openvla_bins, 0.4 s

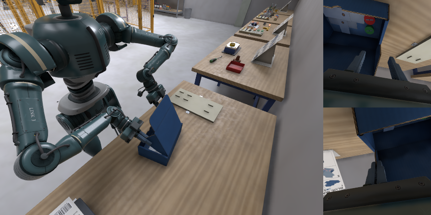R -56 157 668, 80 60 7, 39 -60 70, 2. L 20 4 799, 51 78 38, 43 -61 67, 60. Base. Camera 697, 5 -74 -67

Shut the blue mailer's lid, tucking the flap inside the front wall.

128 128 128 128 128 128 0 114 102 114 150 161 167 138 128 128 128
